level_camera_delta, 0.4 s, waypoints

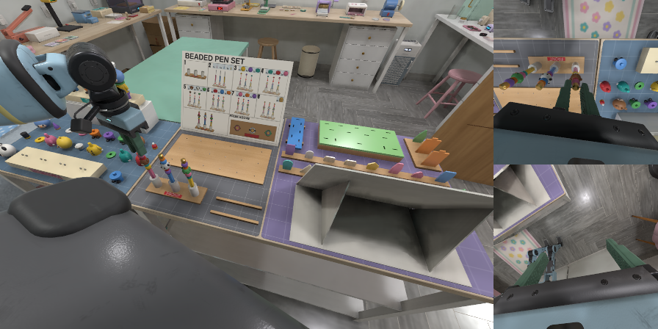R 542 166 -73, 0 100 0, 87 0 -50, 110. L -290 357 375, 0 100 -1, -89 1 46, 18. Base. Head 30 48. Camera 518, 0 74 67, 100 0 0

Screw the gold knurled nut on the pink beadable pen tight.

R500500500500500500500 L500500500500410501500 B500500500 E499500
